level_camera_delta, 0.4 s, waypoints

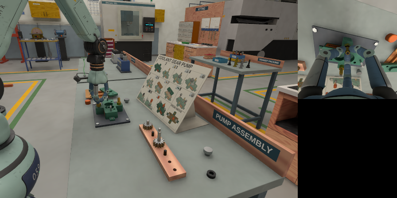R -235 328 770, -4 100 0, -5 0 100, 8, tips 0 -12 147, 12 6 147, -9 5 146. Base. Camera 409, 1 38 92, 100 -2 0

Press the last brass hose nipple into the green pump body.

R500505500500500500492t501515492i482487488m515491490 B500500500
